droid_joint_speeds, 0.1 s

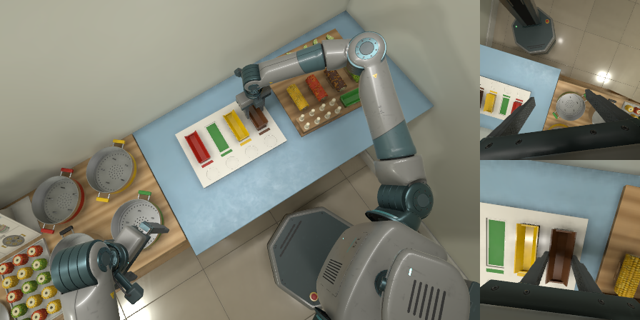R joints 111 45 -123 91 -75 73 66, 651 -342 62, 0 0 -100, -45 -89 0, 57. L joints 140 36 -118 85 -52 98 -138, 588 266 386, 0 0 -100, 0 100 0, 128. Torso joints 617. Base. Camera 378 58 1086, 19 -18 -96, -83 -55 -7

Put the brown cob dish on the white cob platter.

[0.01, -0.01, -0.13, 0.07, -0.05, -0.17, 0.08, 0.64, 0.00, 0.00, 0.00, 0.00, 0.00, 0.00, 0.00, 0.00, -0.002, 0.000, 0.000, 0.00]
